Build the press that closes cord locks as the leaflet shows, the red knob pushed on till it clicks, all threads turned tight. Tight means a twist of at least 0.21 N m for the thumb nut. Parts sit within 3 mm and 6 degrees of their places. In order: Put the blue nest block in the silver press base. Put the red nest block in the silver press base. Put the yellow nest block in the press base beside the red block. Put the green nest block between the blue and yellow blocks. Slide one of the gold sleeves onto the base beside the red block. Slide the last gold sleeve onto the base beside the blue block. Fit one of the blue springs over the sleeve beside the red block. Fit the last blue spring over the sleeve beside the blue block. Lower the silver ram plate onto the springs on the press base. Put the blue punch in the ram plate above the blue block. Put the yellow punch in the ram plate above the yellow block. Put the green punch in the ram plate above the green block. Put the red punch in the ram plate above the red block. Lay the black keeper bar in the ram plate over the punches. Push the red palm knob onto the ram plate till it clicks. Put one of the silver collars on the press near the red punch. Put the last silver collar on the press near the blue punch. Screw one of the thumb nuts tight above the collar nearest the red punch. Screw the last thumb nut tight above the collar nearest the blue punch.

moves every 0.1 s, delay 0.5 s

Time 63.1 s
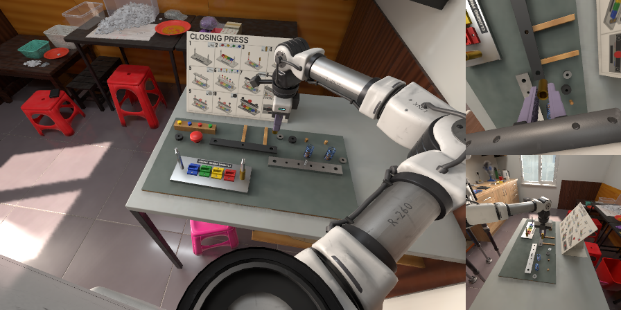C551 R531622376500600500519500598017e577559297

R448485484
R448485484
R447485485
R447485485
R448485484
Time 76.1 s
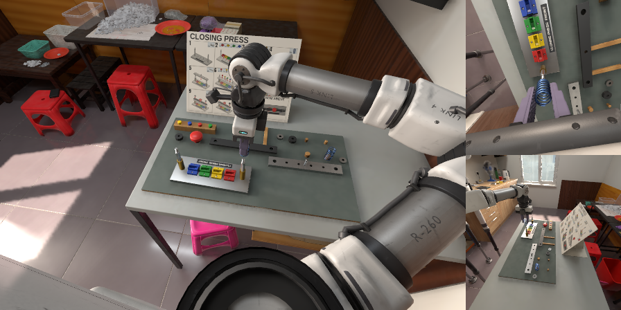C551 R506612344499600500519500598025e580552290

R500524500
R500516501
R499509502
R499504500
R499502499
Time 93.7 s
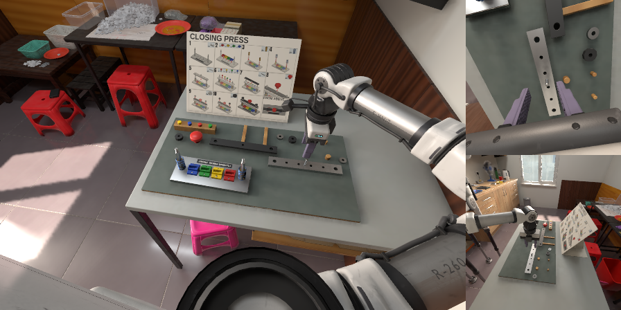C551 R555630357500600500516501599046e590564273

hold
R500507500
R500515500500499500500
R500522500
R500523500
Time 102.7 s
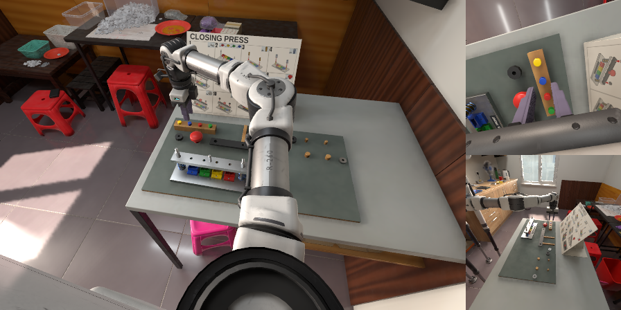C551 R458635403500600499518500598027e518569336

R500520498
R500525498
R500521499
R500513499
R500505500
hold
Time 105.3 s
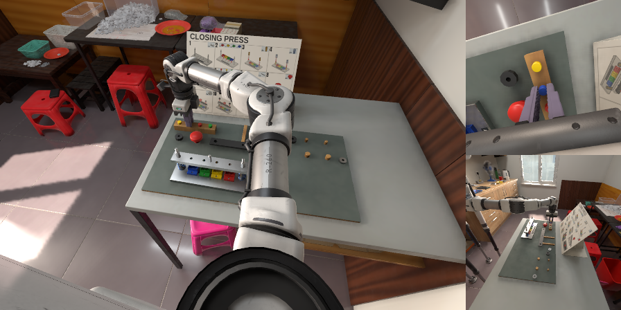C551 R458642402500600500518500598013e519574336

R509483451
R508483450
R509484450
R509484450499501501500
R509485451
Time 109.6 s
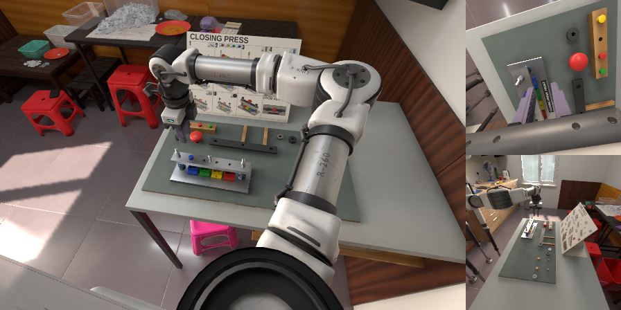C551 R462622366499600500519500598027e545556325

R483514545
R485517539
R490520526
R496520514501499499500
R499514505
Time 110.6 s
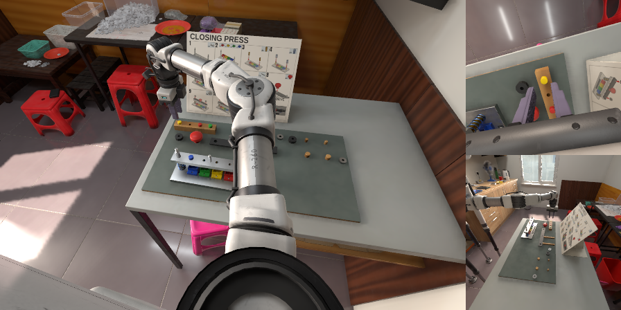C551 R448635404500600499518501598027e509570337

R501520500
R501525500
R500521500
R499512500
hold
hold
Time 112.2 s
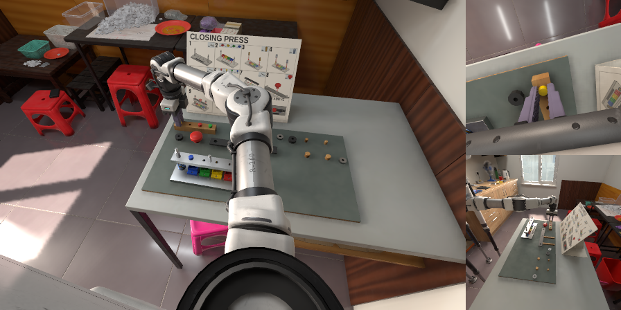C551 R448645404500600500518500598015e508575337

R501478499
R504468494
R509465487
R519471474
R526480462
R530485456
R531486455
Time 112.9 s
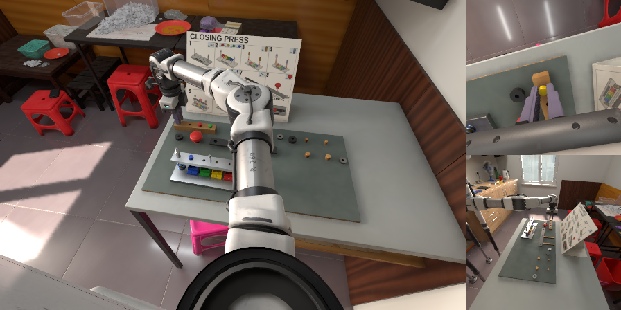C551 R448641404500600500518500598013e509573337

R531487455
R531487455
R531487455
R531486455499501501500e543490473
R531486455e541492471
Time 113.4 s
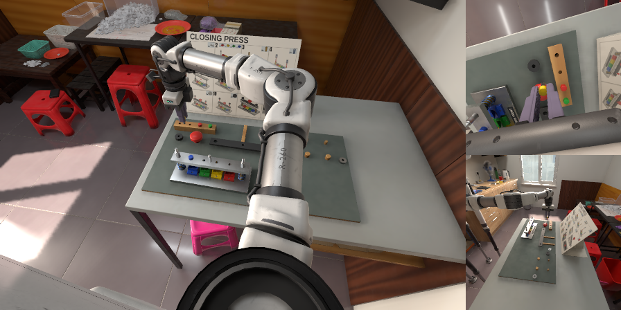C551 R457628390500600501518499598013e528563333

R531487455
R529492457
R526499461
R517510475
R508517488
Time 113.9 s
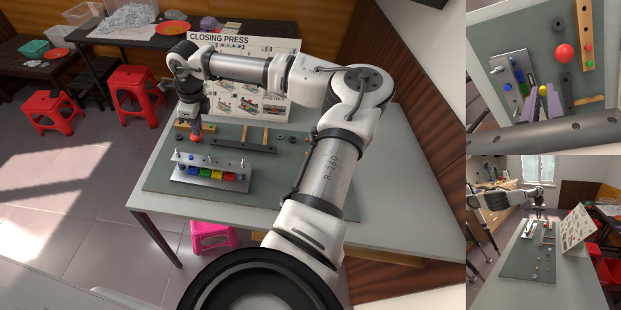C551 R473621368500600501519499598013e551556322

R502515497
hold
hold
hold
R500505501
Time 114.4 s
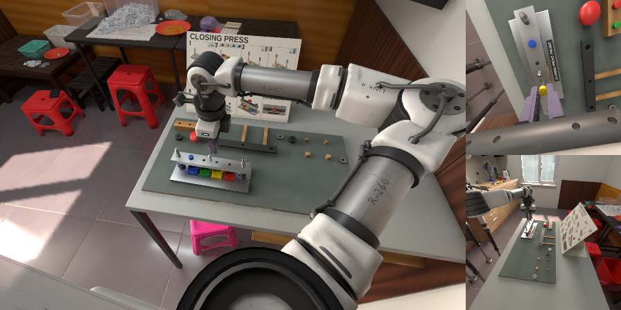C551 R486619348499600501519500598013e567553307

R500511502
R500512501
R500510500
R500510500
R500513500
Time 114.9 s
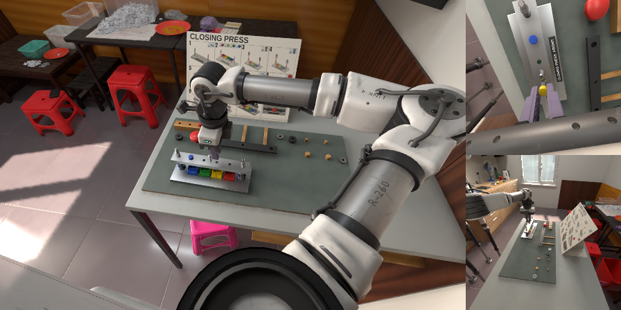C551 R487623347499600500519500598013e568555307

R500513500
R500510500
R500506500
hold
hold
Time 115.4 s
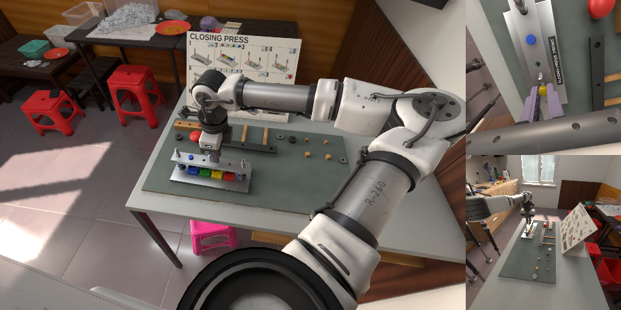C551 R487628348499600500519500598013e568557308

R500501500500499500511
hold
R500501500500500500500
hold
hold
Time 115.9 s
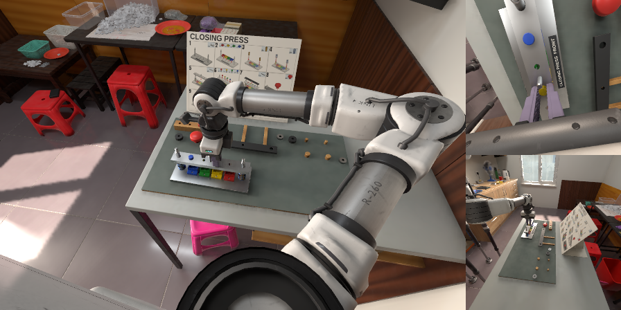C551 R487632348499600500519500598013e568559309

hold
R500498500500500500503
R500488500
R499477502
R497472514
R495475528
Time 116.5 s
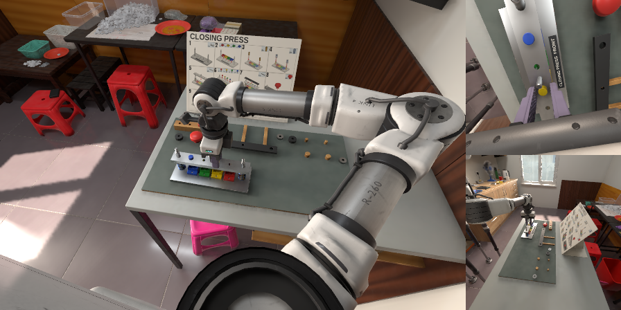C551 R487632348499600500519500598024e568559309

R492488543
R491502551
R490511555
R490512556
R490512556
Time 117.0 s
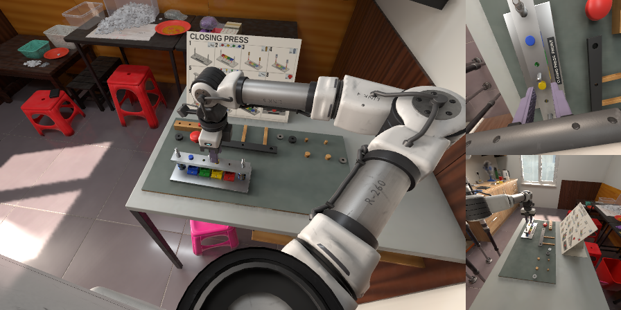C551 R486624350500600500519500598027e567556309

R490512555
R491515552
R492517547
R495521533501500499500
R497522518
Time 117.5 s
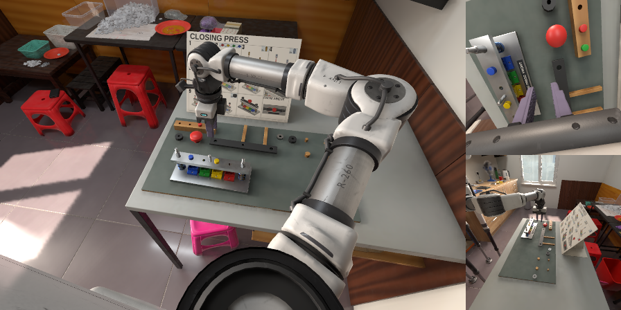C551 R482624374499600499519501598027e555559320

R499516506
hold
hold
hold
R500510500
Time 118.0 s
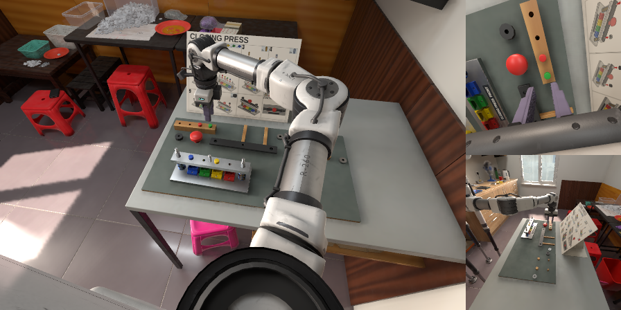C551 R478631398499600499519501598027e538566330

R500520500
R500524499
R500520500
R500512500
hold
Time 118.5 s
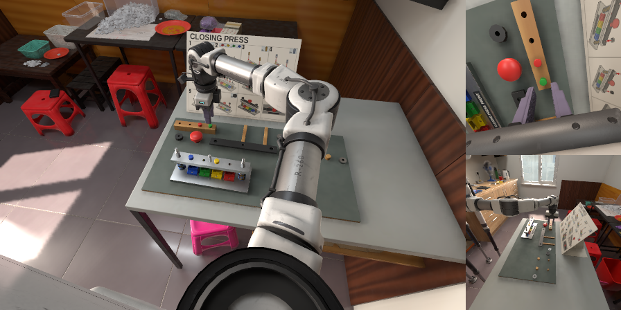C551 R477635399500600500519500598027e536568331

hold
R500500500500500500494
hold
hold
hold
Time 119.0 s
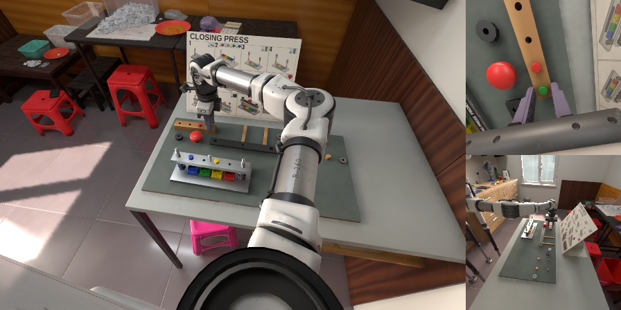C551 R477644399500600500519500598027e536573332

hold
R500500500500500500494
hold
R500500500500500500495
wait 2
R500498500500500500495
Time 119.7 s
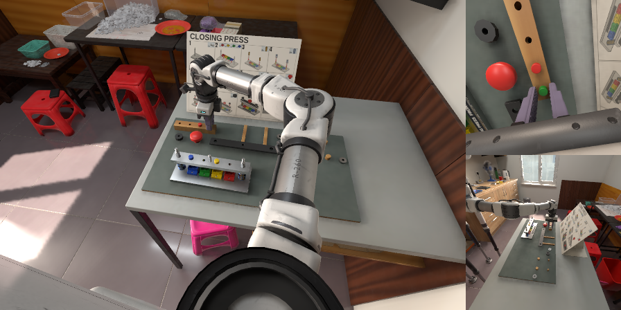C551 R477644399500600500519500598021e536573332

R500488500
R500476498
R500466491
R500463480
R500468465
R499475452
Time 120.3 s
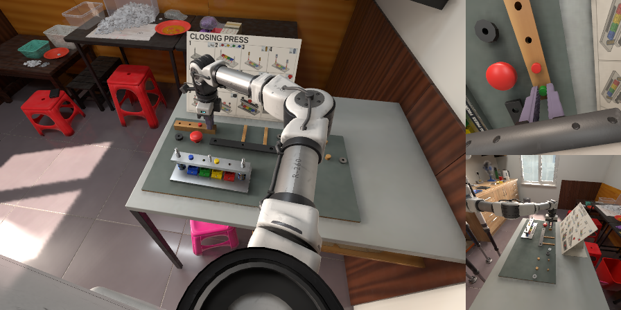C551 R477644399500600500519500598013e536573332

R499480445
R499481444
R499481444
R499482444499500501500
R499486445
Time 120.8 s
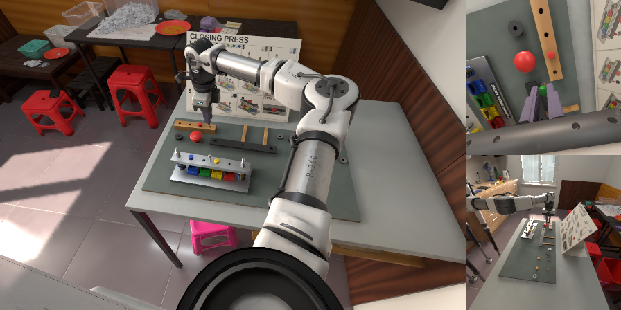C551 R477628389500600501519499598013e542564328

R500492449
R499505465
R499516483
R499516496
hold
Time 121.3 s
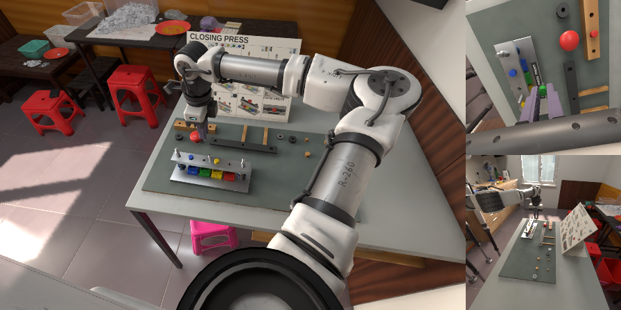C551 R477619361500600501519499598013e555554318

R500501500
hold
hold
R500506500
R500511500
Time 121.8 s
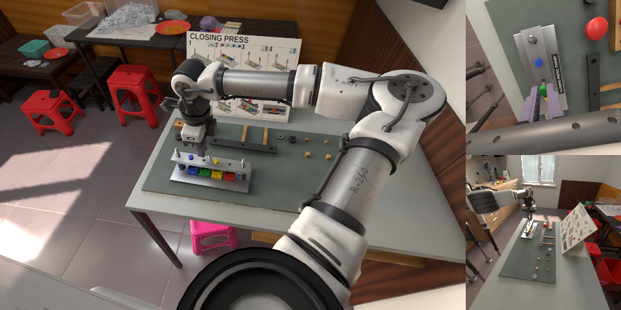C551 R477622349500600500519500598013e560554314

R500512500
R500510500
R500511500e501509502
R500513500
R500513500
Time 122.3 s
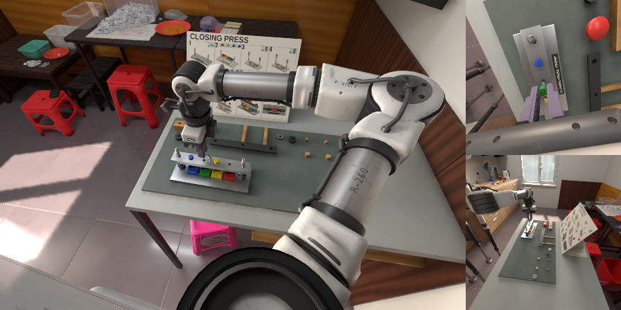C551 R477624349500600500519500598013e560554314

R500511500
R500506500
R500502500
hold
hold
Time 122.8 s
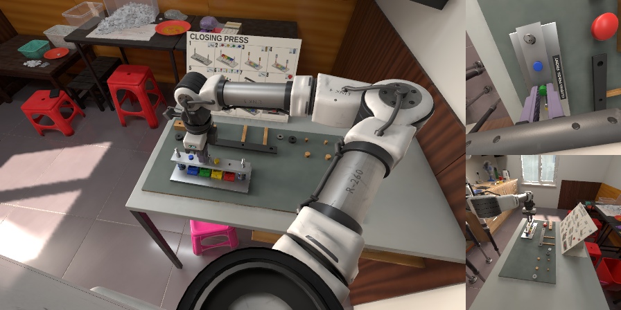C551 R477630349499600500519500598013e560558315

R500502500500500500511
hold
hold
hold
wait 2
R500495500500500500503
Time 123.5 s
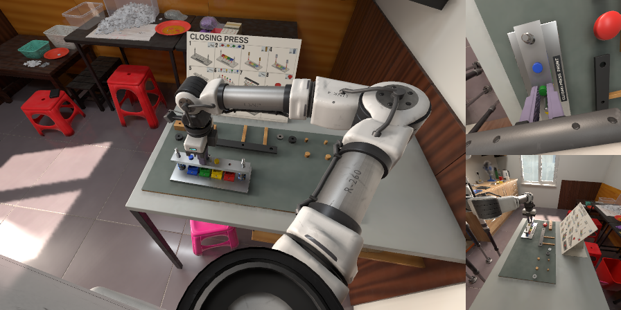C551 R477632349500600500519500598013e560559316

R500485500
R498478509
R496481525
R493490541
R491499550
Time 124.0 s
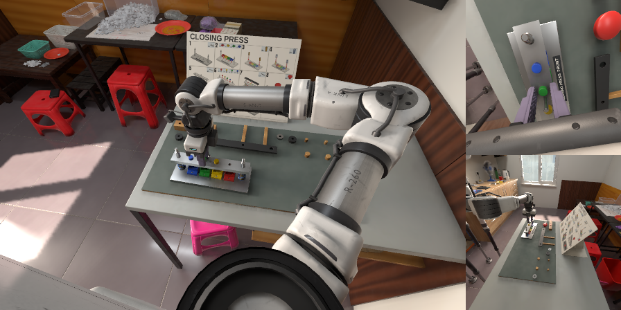C551 R477632349500600500519500598027e560559316

R490505552
R490506553500500500500
R490507554
R490507554
R490509552
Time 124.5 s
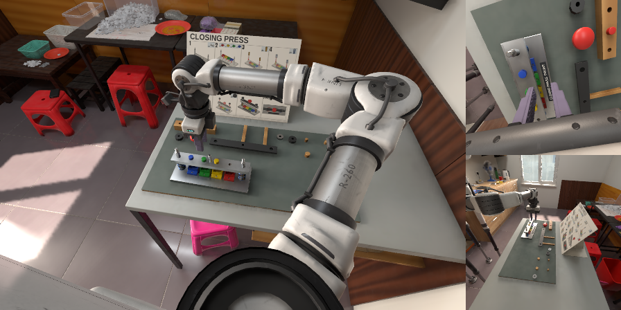C551 R475624361500600500519500598027e557557318

R491512550
R493516539
R496520523
R499517510
R500509503
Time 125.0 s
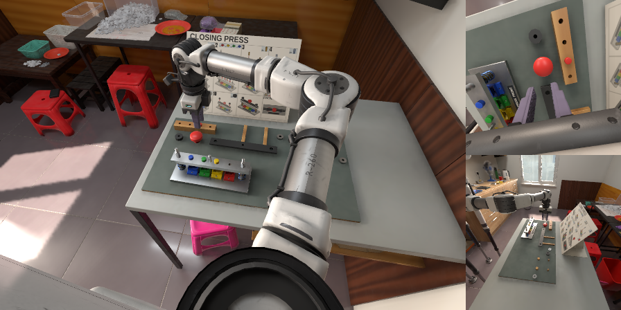C551 R470627387499600499519501598027e541562328

R500502501
hold
hold
R500510500
R500520499
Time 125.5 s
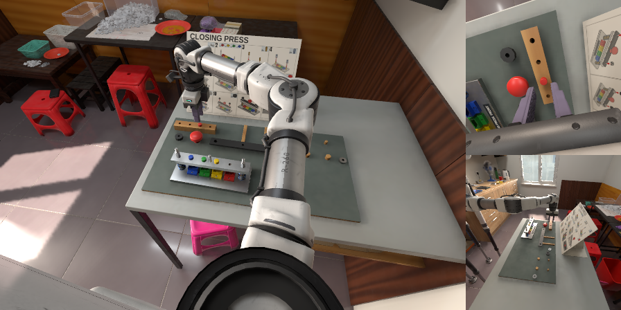C551 R467635401499600500519501598027e528569334

R500525499
R500521500
R500513500
hold
hold
R500500500500500500494
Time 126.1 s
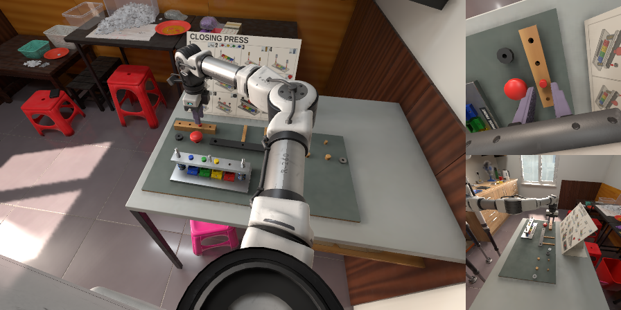C551 R467639401499600500519500598027e528571334

hold
hold
R500500500500500500494
hold
R500500500500500500495
hold
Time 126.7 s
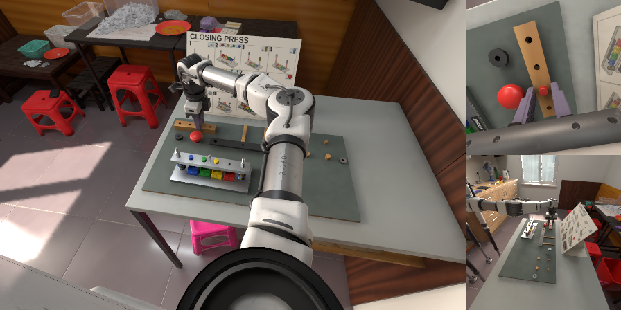C551 R467645401499600500519500598027e528574334

R500501500500500500495
hold
hold
R500494500
R500483500
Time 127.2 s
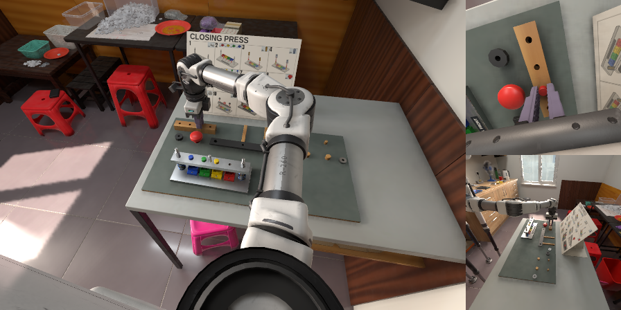C551 R467645401499600500519500598014e528574334

R502471496
R507464487
R514466475
R521474462
R525482453
R527484449
R526484449
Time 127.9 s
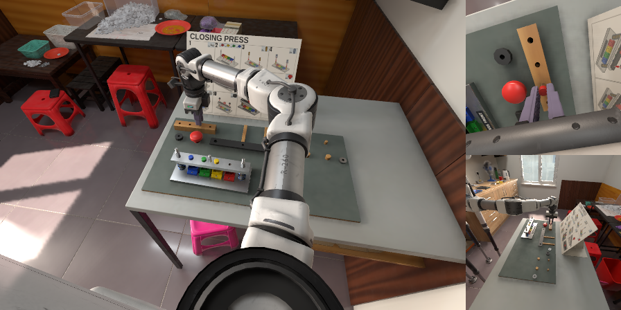C551 R468639400499600500519500598013e529570334

R526484449
R526485449
R527485449
R527487450
R526491451
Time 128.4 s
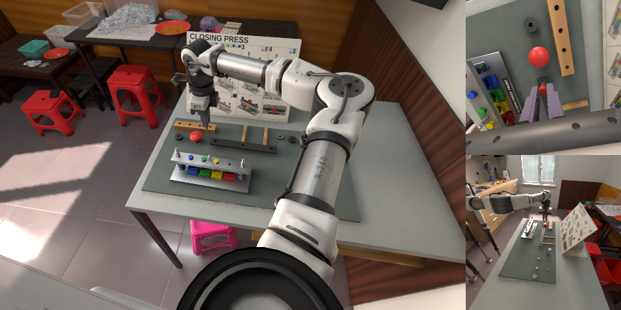C551 R478626382499600501519499598013e548560324

R520501461
R512514477
R504518492
hold
R500503500
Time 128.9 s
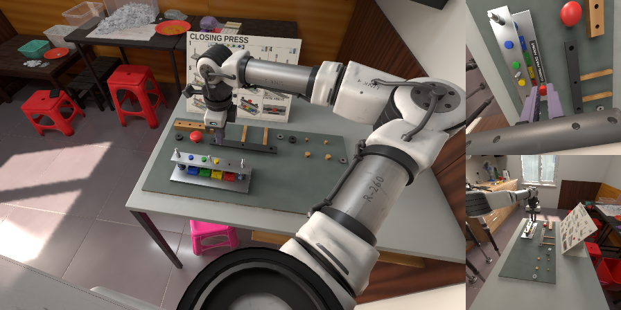C551 R491618356500600501519499598013e567553307

hold
hold
R499506500
R499511500
R499512500
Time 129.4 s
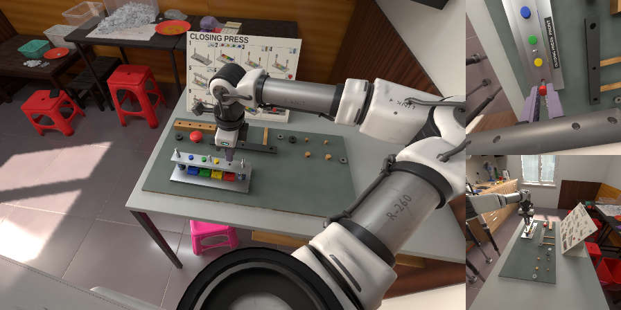C551 R497623345500600500519500598013e574554299

R500509500
R500510500
R500513500
R500513500
R500510500
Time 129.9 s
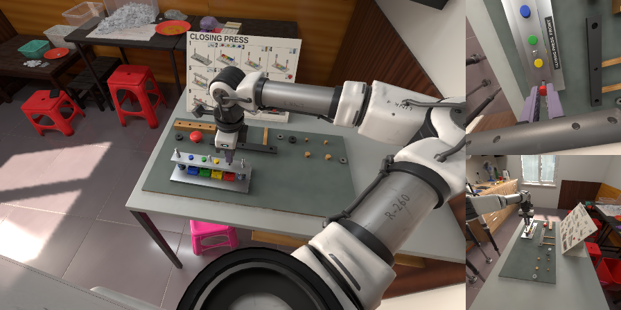C551 R496625346500600500519500598013e574555300

R500506500
hold
hold
R500501500500500500511
hold
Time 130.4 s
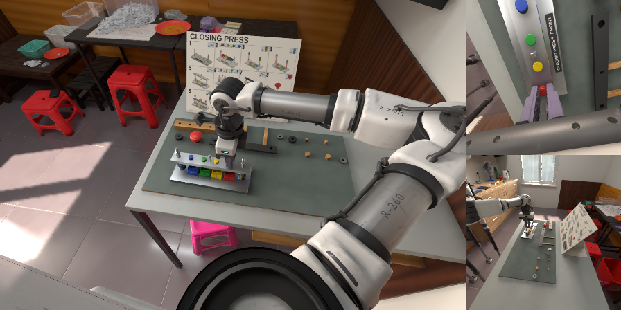C551 R496631346500600500519500598013e574558301

hold
hold
hold
hold
R500494500500500500518
R500482500
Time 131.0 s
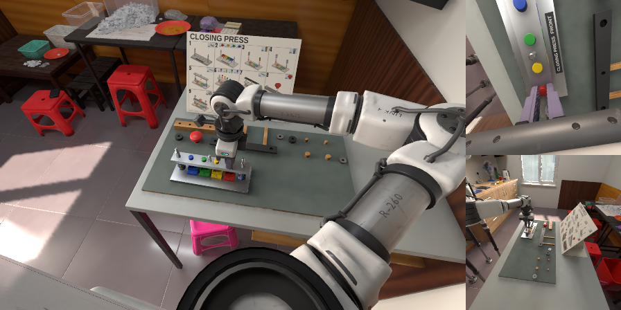C551 R496632346500600500519500598019e574558301

R504479510
R510487529e498502504
R516501545
R518511553
R518516552
R517519550
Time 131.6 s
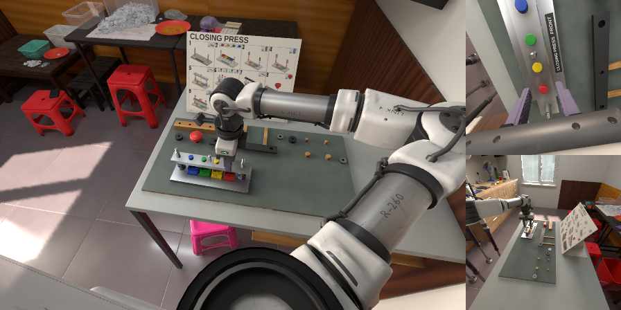C551 R496629345500600500519500598042e574557301

R514523540
R509525525
R504521510
hold
hold
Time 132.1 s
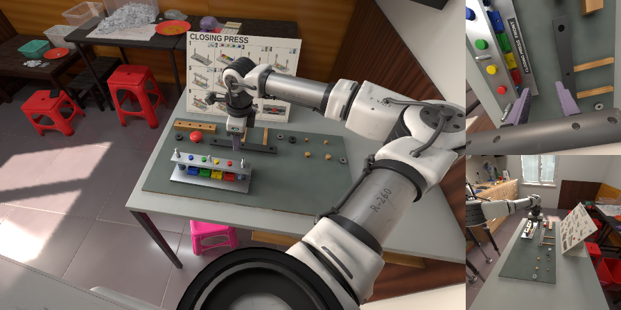C551 R503629366499600500519501598042e571561306

R500500500500501500500
hold
R500500500
R500501500
R501509500500499500500
